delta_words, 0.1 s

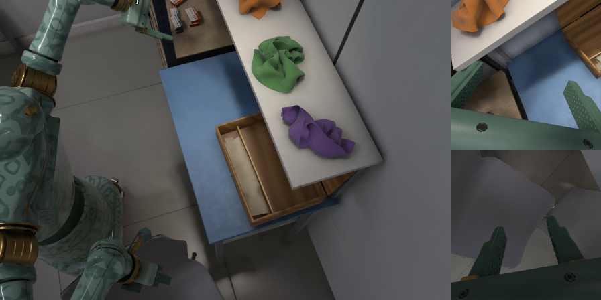R -177 1005 73, 36 93 -9, 91 -37 -20, 50. L -137 733 690, 77 62 17, -24 52 -82, 100. Base. Camera 1144, 0 92 40, 100 0 0

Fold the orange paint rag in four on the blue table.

R right 0 L right 10 up 19 away 11 tipnear 6 ccw 6 tipright 4 B500500500
